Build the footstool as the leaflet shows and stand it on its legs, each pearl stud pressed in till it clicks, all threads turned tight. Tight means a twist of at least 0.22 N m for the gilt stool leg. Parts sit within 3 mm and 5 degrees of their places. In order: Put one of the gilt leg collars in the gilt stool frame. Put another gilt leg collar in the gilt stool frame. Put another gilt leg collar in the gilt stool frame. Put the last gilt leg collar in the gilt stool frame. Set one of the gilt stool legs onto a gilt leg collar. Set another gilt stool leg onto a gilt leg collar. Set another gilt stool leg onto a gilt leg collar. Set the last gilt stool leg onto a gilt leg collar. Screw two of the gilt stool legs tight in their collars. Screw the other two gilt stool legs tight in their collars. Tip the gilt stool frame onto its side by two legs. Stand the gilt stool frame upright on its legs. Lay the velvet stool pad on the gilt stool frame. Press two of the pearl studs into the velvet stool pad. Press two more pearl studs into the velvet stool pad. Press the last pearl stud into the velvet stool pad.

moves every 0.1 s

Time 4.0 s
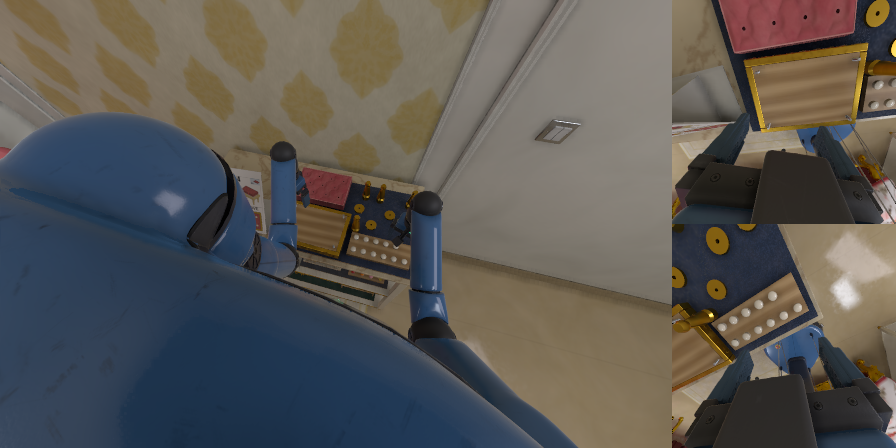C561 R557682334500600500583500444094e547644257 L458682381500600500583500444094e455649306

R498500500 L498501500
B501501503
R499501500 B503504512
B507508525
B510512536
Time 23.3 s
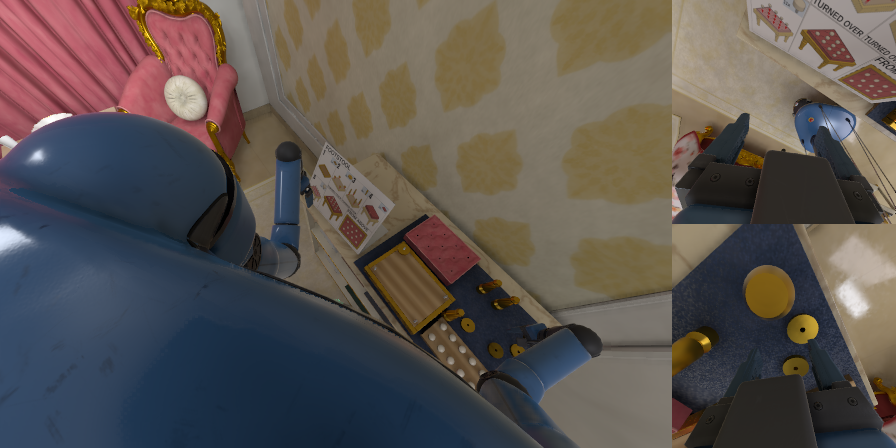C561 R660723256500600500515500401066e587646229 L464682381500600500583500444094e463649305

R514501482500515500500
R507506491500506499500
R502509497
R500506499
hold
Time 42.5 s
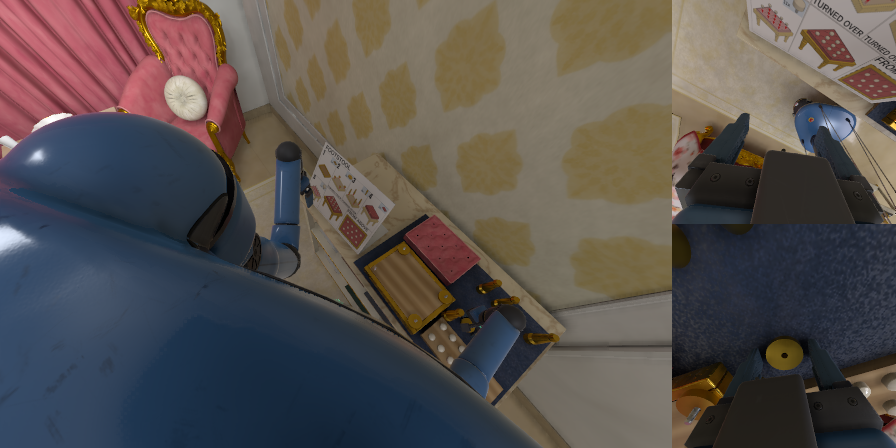C561 R625733272500600500539500408061e564653225 L464682381500600500583500444094e463649305

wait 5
R500501500500500500504
hold
hold
hold
hold
R499486503500499500500
R496470510500498500500
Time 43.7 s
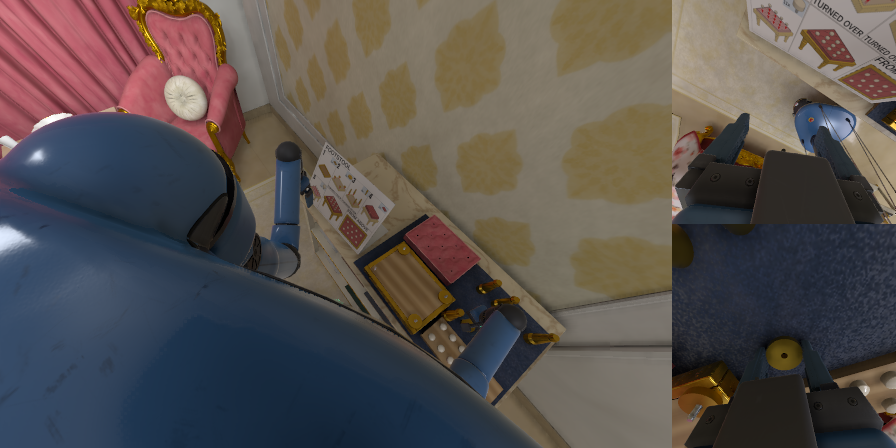C561 R624731273500600501539501408049e563653225 L464682381500600500583500444094e463649305

R490466527500493500500
R484470544499488500500
R480479556499486500500
R478489562500485501500
R475495563501485501500
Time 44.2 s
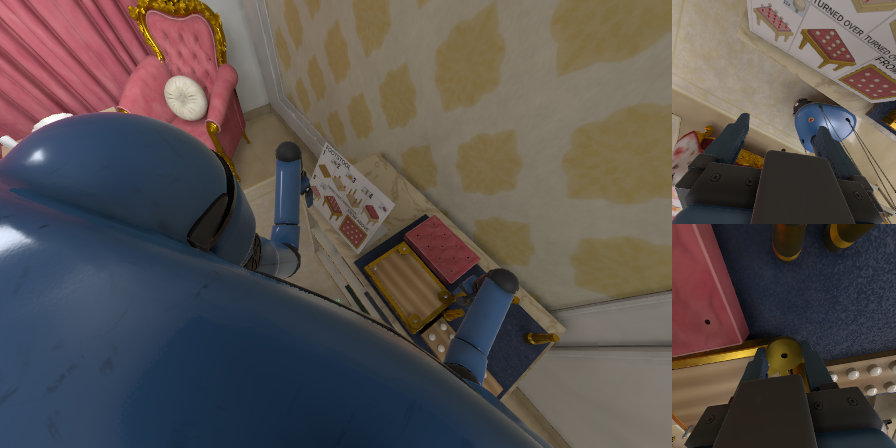C561 R616717297500600499558499418049e566651235 L464682381500600500583500444094e463649305

R472495561501485500500
R464494555501485500500
R455494549501485501500
R446494537500485501500
R439493525500485500500
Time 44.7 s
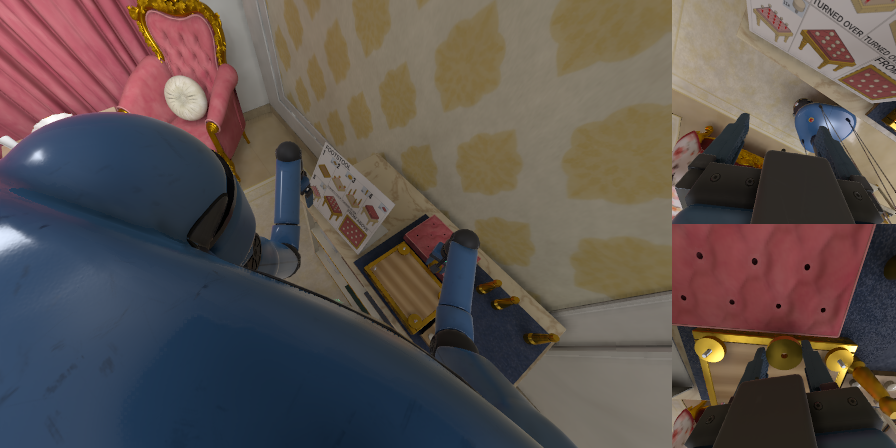C561 R593713324500600500579500438049e565646250 L464682381500600500583500444094e463649305

R435494512501485500500
R434495502501486501500
R434496495500486501500
R434497492500485501500
R437499491500486501500
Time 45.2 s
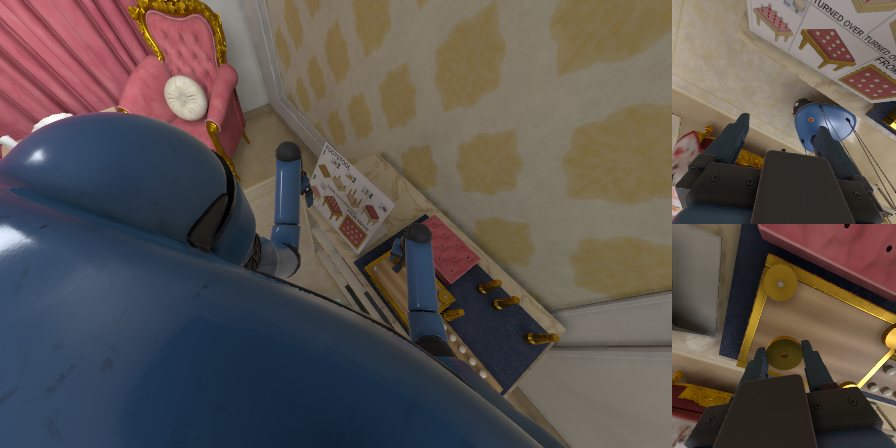C561 R557709326500600501593500462049e553649246 L464682381500600500583500444094e463649305

R444504492499487501500
R462512495499492501500
R481518497500497501500
R494517499
R499514499
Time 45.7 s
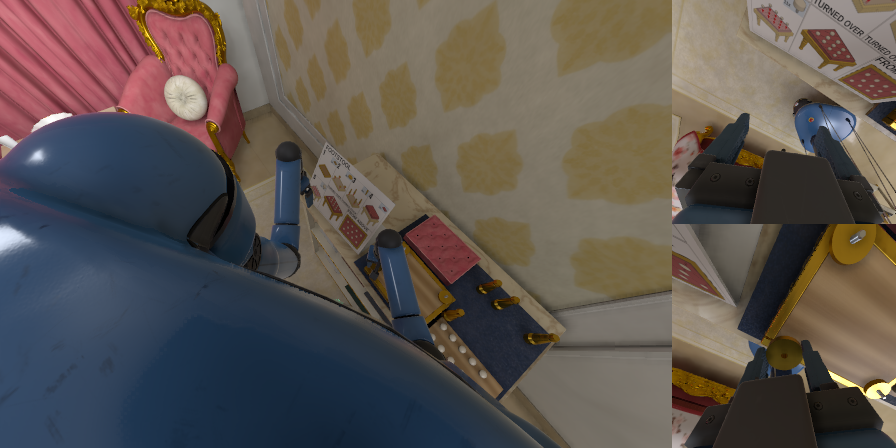C561 R540715323500600500597500475049e549649244 L464682381500600500583500444094e463649305

R500508500500500500500
R500503500
hold
hold
hold
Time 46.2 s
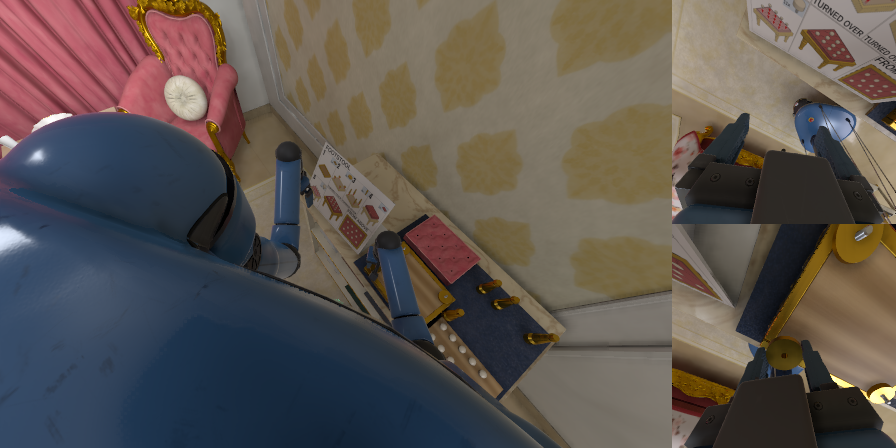C561 R540717323500600500597500475049e549649245 L464682381500600500583500444094e463649305

hold
R500502500
R500504500
R500506500
R500507500
R500507501
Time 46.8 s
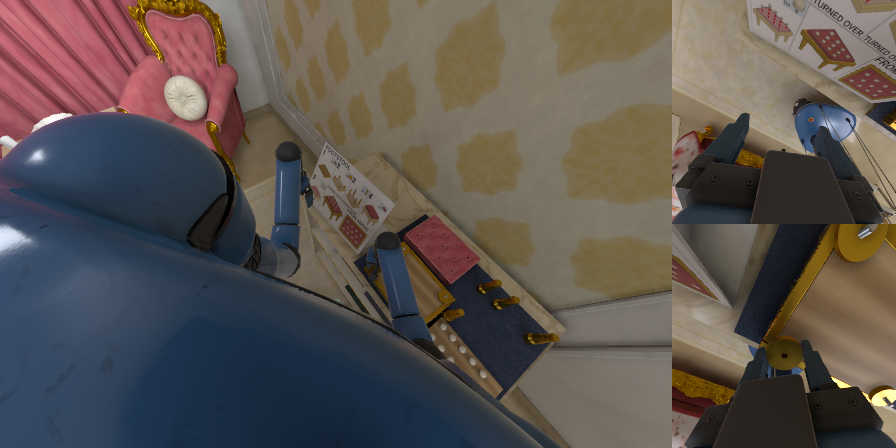C561 R540719323500600500597500475049e548649245 L464682381500600500583500444094e463649305

R500507501
R501506500
R500506500
R500507500
R500506500
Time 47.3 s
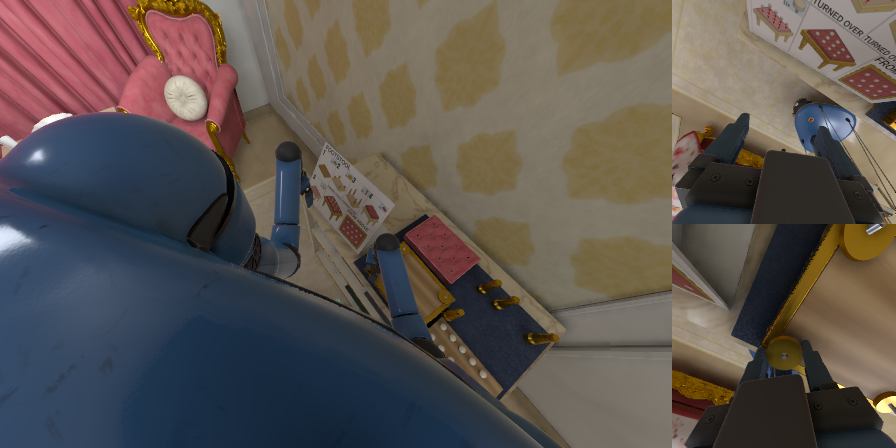C561 R540722324500600500597500475049e548649246 L464682381500600500583500444094e463649305

R500506500
R500507500
R500506500500500500513
R500504500
hold
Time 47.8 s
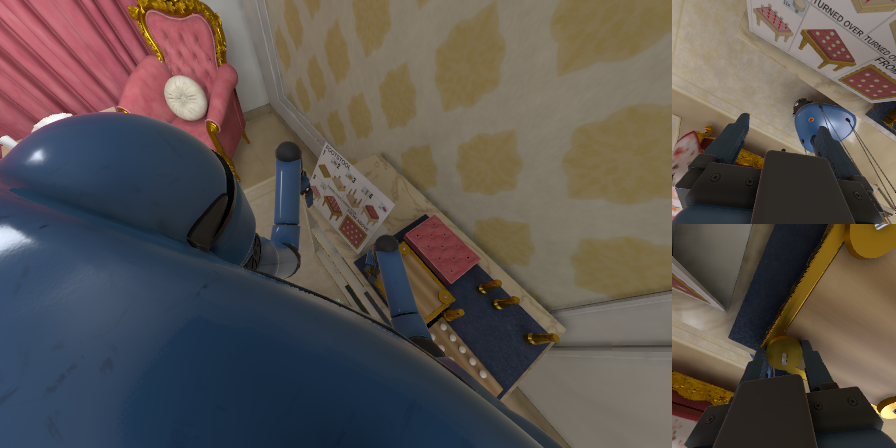C561 R540724323500600500597500475049e548649246 L464682381500600500583500444094e463649305

R500501500
hold
hold
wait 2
R504487497
R511473492500502500488
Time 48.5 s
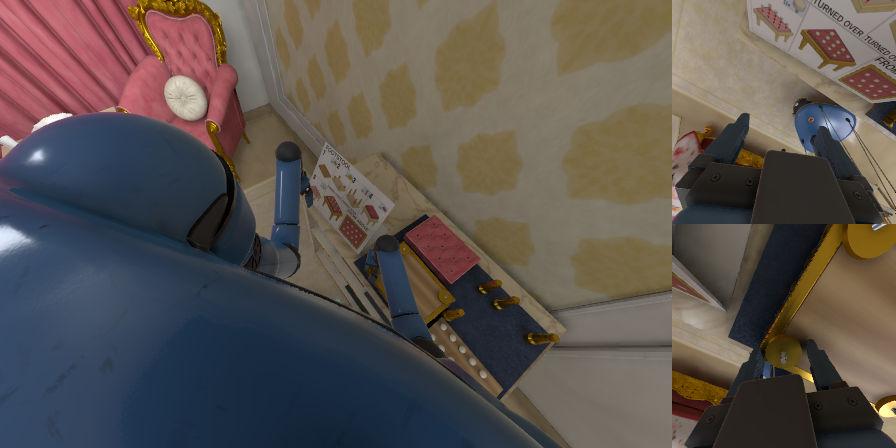C561 R540722323500600500597500475062e549649245 L464682381500600500583500444094e463649305

R527470482500506500500
R542474472500510500500
R551479466500512500500
R554483464500513500500
R554485463499513500500
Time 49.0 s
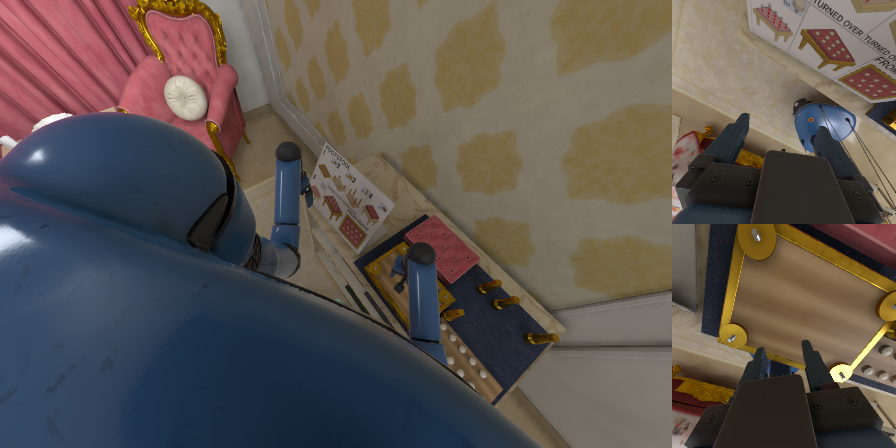C561 R562708309499600501591501457050e553653229 L464682381500600500583500444094e463649305

R554485464499512499500
R555485464499512499500
R554485464499513499500
R553485464499512499500
R550486466499511499500
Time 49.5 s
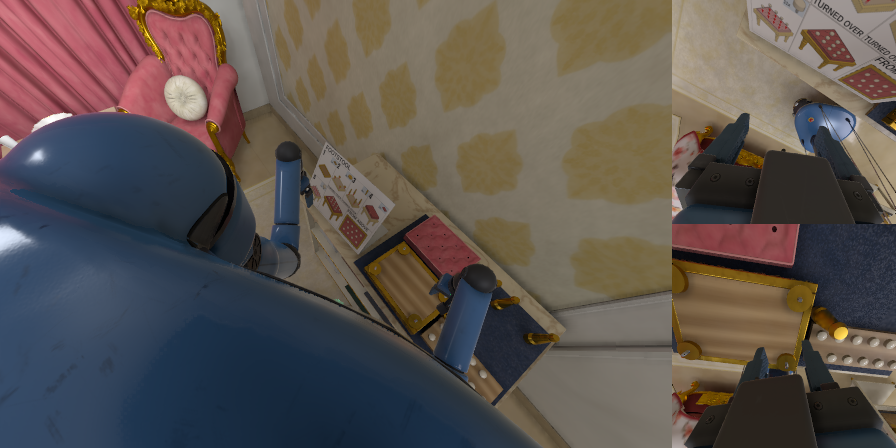C561 R592699289499600501578501438050e554654220 L464682381500600500583500444094e463649305

R540489473499509499500
R529492481499507499500
R519495488
R512498493
R505500496
